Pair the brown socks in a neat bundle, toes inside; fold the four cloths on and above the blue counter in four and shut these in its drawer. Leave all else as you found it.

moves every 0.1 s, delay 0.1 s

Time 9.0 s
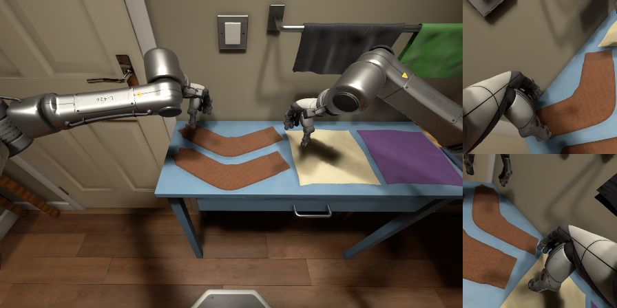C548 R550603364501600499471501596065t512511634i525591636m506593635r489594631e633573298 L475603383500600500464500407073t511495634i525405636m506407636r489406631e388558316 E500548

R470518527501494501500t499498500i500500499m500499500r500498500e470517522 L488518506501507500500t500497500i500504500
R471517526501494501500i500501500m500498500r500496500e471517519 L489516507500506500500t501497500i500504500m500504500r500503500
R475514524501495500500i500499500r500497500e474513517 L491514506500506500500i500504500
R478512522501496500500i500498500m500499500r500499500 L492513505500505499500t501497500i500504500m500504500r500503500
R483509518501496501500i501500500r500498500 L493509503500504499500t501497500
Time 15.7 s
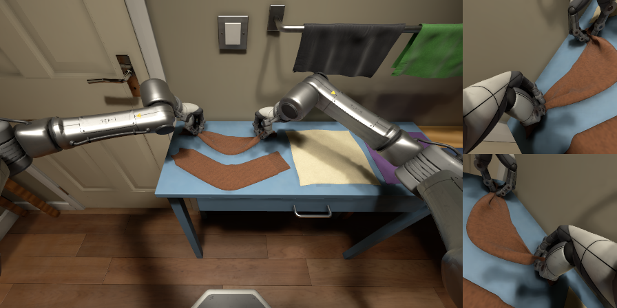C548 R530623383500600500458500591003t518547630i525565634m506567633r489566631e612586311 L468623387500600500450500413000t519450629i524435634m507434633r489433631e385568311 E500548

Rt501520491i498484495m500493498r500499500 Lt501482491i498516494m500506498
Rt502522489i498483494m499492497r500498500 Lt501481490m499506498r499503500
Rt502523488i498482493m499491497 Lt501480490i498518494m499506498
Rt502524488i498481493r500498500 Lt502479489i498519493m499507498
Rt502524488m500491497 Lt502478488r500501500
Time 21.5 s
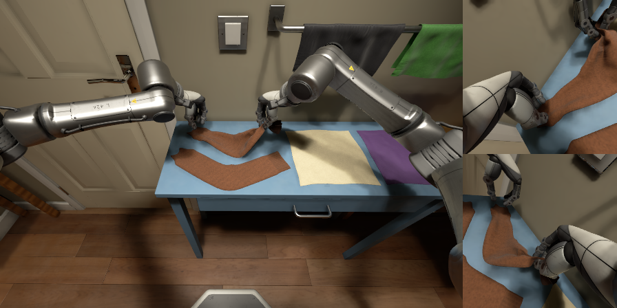C548 R530604375500600500458500591000t518548631i526564636m507564635r489558631e616576313 L472610385500600500453500412021t516468634i525431636m506431636r488430631e385562313 E500548

Rt503528485 L502505502t500501500i500499500m500499500r500499500
Rt503528485 L502506501500499500500t499504500i500496500m500496500r500496500
Rt503528485 L502506501t500501500i500499500m500499500r500499500
Rt503528485 L502506501t499504500i500496500m500496500r500496500
Rt503528485 L501506501t500501500i500499500m500499500r501500500
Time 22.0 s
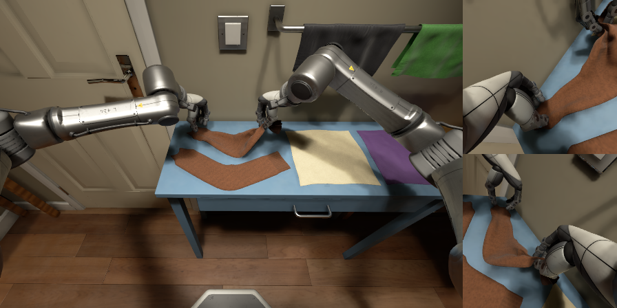C548 R530604375500600500458500591000t518548631i526564636m507564635r489558631e616576313 L473613386500600500454500411030t515472634i525426636m507426636r488426631e387564314 E500548

Rt503528485 L500506500t499504500i500496500m500497500r501497500
Rt503528485 L500505499t499506500i500494500m500494500r500494500
Rt503528485 L501506499t499509500i500491500m500491500r500490500
Rt503528485 L500507499t498510500i500490500m500489500r500489500
Rt503528485 L500508499t498510500i500490500m500490500r500490500
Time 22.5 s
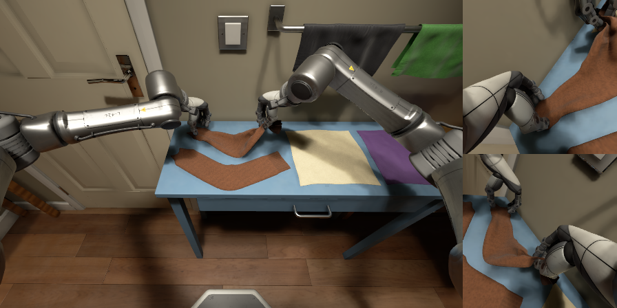C548 R530604375500600500458500591000t518548631i526564636m507564635r489558631e616576313 L473617386500600500454500411044t514479634i525419636m507419636r489418631e388567314 E500548

Rt503528485 L500509499
Rt503528485 L500509499
Rt503528485 L500509499
Rt503528485 L500507499
Rt503528485 L500505499
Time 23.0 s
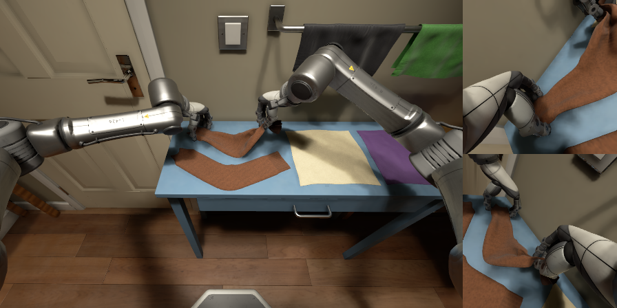C548 R530604375500600500458500591000t518548631i526564636m507564635r489558631e616576313 L473622387500600500455500411063t512489634i525409636m507409636r489409631e388570313 E500548

Rt503528485
Rt503528485 Lm500499500
Rt503528485
Rt503528485
Rt503528485 Lt500499500i500501500m500501501r500502500
Rt503528485 Lt500496500i500502500r500504500
Rt503528485 Lt501485499i499508500m500504500r500505500
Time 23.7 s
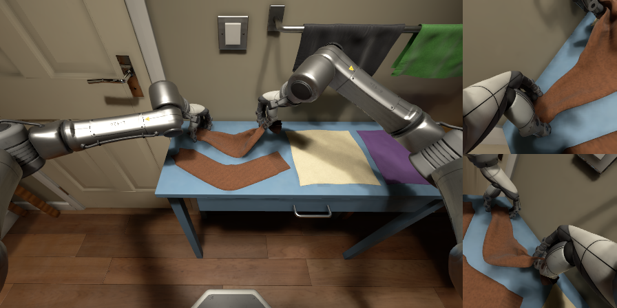C548 R530604375500600500458500591000t518548631i526564636m507564635r489558631e616576313 L473623387500600501454501411063t512489634i525409636m507410635r489410631e388571313 E500548

Rt503528485 Lt502476496i499513499m500507499r500505500
Rt503528485 Lt502477495i499514498m500510499r500506500
Rt503528485 Lt500488497i500510498m500510499r500508500
Rt503528485 Lt499498500i500505499m500507500r500507500
Rt503528485 Lt498506502i500499501m500502501r500503500
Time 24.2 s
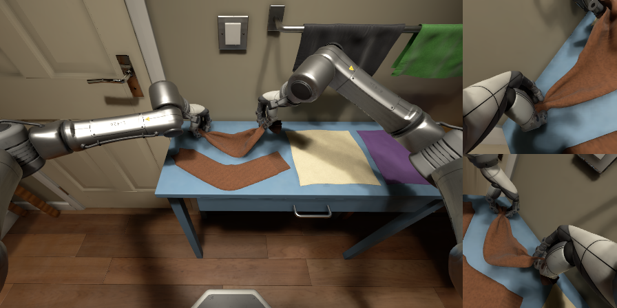C548 R530604375500600500458500591000t518548631i526564636m507564635r489558631e616576313 L473623387500600500454500411024t517463630i524426634m507421634r489420631e388571313 E500548

Rt503528485 Lt497513503i501493502m500496502r500497500
Rt503528485 Lt497516502i501491501m500493501r500494500
Rt503528485 Lt498513501i501492500m500493501
Rt503528485 Li500494500m500493501r500497500
Rt503528485 Li500498500
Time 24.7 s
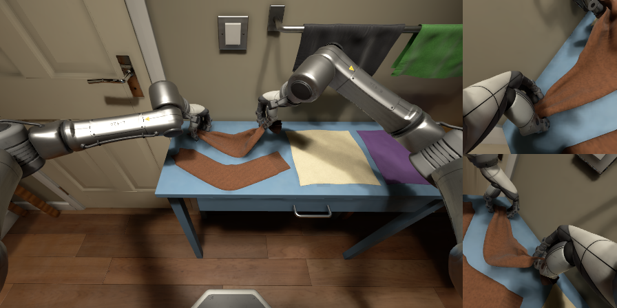C548 R530604375500600500458500591000t518548631i526564636m507564635r489558631e616576313 L473623387500600500454500411047t513481634i525417635m507419634r489416631e388571313 E500548

Rt503528485 Lm500495501
Rt503528485 Lt500498500i500501500m500499501r500502500
Rt503528485 Lt500497500m500499501r500504500
Rt503528485 Lt501489499i500505499m500502500r500505500
Rt503528485 Lt500499501i500502501m500501501r500501500
Rt503528485 Lt500494499i500504500m500502500r500502500
Rt503528485 Lt501485497i499510499m500506500r500503500
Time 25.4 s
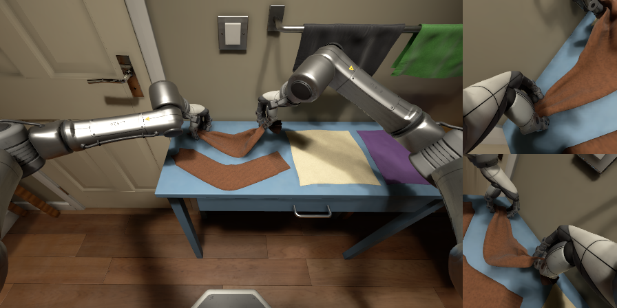C548 R530604375500600500458500591000t518548632i526564636m507564635r489558631e616576313 L473623387500600500454500411042t514476633i525419635m507417634r489420631e388571313 E500548

Rt503528485 Lt502472492i499516496m500509498r500504500
Rt503528485 Lt502472491i499517496m500511498r500504500
Rt503528485 Lt501483494m500509498r500506500
Rt503528485 Lt498497500i500504500m500505500r500507500
R500499499t503528485 Lt498503502i500503500m500502501r500506500
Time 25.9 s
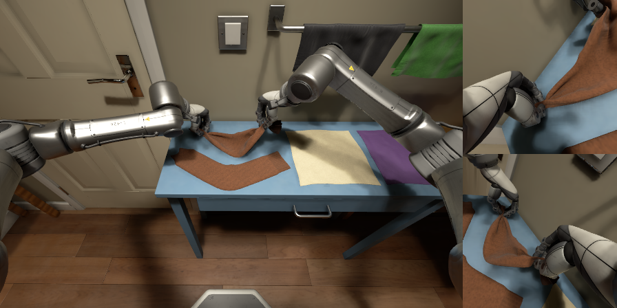C548 R530604375500600500458500591000t518548632i526564636m507564635r489558631e616576313 L473623387500600500454500411002t519450627i524434632m507430632r489425631e388571313 E500548

Rt503528485 Lt497506503i500501500r500505500
Rt503528485 Lt498506503i500500501m500501501r500504500
Rt503528485 Lt498506503i500499501
Rt503528485 Lt499502501i500500501r500502500
Rt503528485 Lt500493498i499505499m500503500r500502500
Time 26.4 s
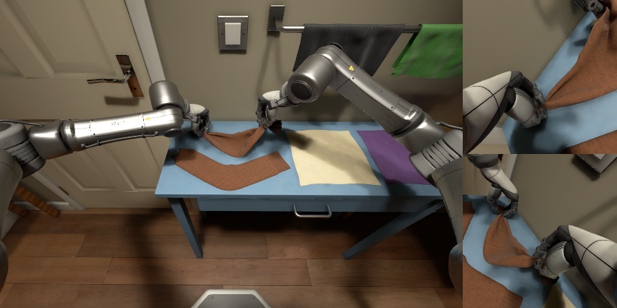C548 R530604375500600500458500591000t518548632i526564636m507564635r489558631e616576313 L473623387500600500454500411008t518457631i524435634m506432634r489433632e388571313 E500548

Rt503528485 Lt500488496i499507498m500505499
Rt503528485 Lt501481492i499511496m500507498r500502500
Rt503528485 Lt502479490i499513495m500507498r500502500
Rt503528485 Lt502477488i498515494m499507497
Rt503528485 Lt502476488i498516494m499508497r500502500
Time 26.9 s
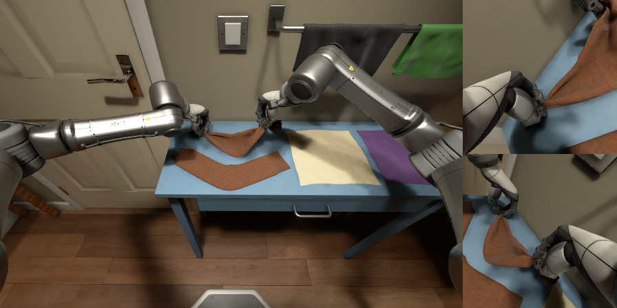C548 R530604375500600500458500591000t518548632i526564636m507564635r489558631e616576313 L473623387500600500454500411001t518453631i524437634m507436634r489437632e388571313 E500548

Rt503528485 Lt502475487
Rt503528485 Lt502475487i498517493m500508497r500502500
Rt503528485 Lt502474487i498518493m500509497r500502500
Rt503528485 Lt503474487
Rt503528485 Lt503474487
Rt503528485 Lt503473486i497519492m500510496r500501500
Rt503528485 Lt503473486
Rt503528485 Lt503473486r500501500
Rt503528485 Lt503473486r500501500
Rt503528485 Lt503473486
Rt503528485 Lt503473486m499511496
Rt503528485 Lt503473486i496520492
Rt503528485 Lt503473485r500501500
Rt503528485 Lt503472485
Rt503528485 Lt503471485m500511495r500501500
